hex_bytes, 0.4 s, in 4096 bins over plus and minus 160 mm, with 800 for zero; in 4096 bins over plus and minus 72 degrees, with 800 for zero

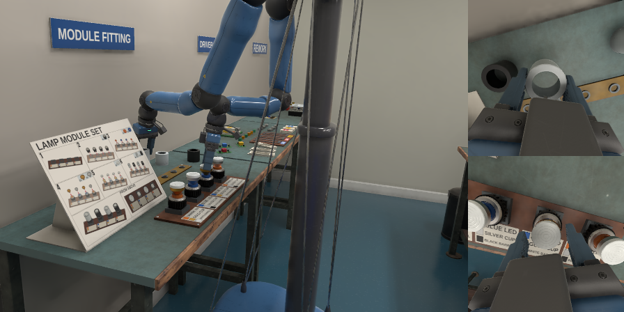R -84 408 1424, -17 98 -2, -11 0 99, 62. L -356 411 1575, -18 97 17, 69 0 72, 58. Base. Camera 1314, 1 25 97, 100 -4 0

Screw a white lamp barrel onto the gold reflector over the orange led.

8018017FC8008008005724586CB5C489474C4C87F6800800800
